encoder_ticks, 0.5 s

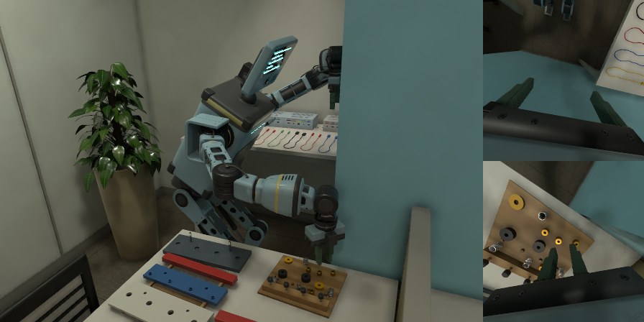R joints 115 58 -86 66 -92 86 -124, 586 -499 820, 0 0 -100, 73 68 0, 24. L joints 148 32 -77 89 -66 116 -114, 476 166 1146, 0 0 -100, 0 100 0, 110. Torso joints 339. Base. Camera 765 -1444 1547, -39 84 -38, 91 41 -5
3354,2703,1067,2804,996,3032,632,24,3730,2408,1176,3063,1300,3367,750,110,339,0,0,2048

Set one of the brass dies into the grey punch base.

3342,2726,1067,2833,996,3021,639,24,3730,2408,1176,3063,1300,3367,750,110,339,0,0,2048
